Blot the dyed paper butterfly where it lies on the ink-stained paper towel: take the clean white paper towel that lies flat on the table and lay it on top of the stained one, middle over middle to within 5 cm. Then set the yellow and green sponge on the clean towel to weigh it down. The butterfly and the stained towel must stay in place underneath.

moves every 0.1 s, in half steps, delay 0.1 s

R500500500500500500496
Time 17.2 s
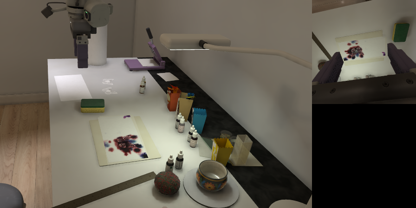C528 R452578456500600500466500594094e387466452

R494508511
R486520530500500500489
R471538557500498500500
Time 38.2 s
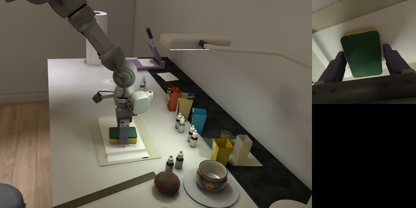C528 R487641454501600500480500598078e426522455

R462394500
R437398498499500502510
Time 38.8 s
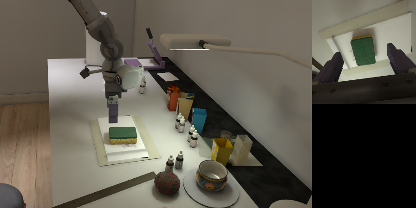C528 R474619454501600500480500598092e415496454

R419448498
R437462498
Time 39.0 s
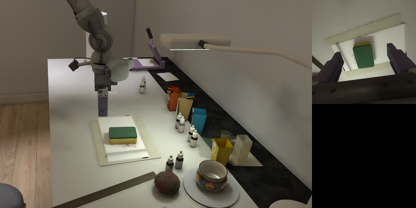C528 R466614453501600500480500598092e411489454

R462476500
hold
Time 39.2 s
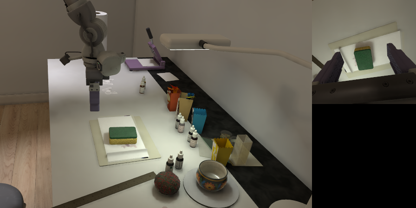C528 R461611453501600500480500598092e408486454

hold
hold
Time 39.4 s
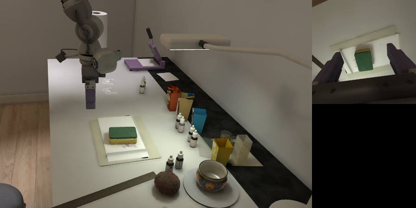C528 R460610453500600500480500598092e408485454

hold
hold
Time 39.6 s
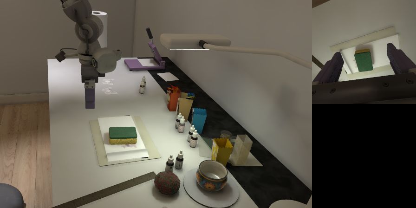C528 R460610453500600500480500598092e408485454

hold
hold
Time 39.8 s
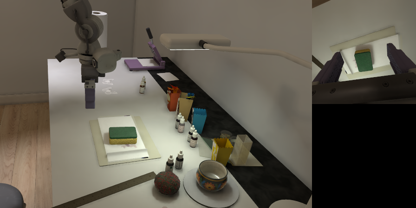C528 R460610453500600500480500598092e408485454

hold
hold
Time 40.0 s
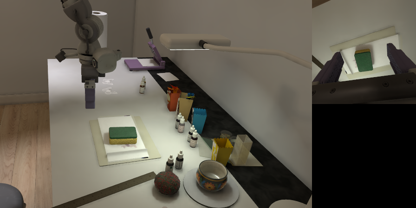C528 R460610453500600500480500598092e408485454

hold
hold
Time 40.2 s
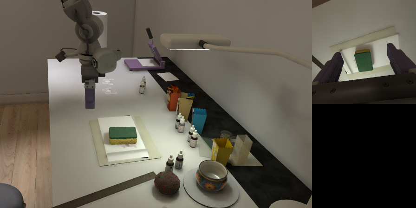C528 R460610453500600500480500598092e408485454

done
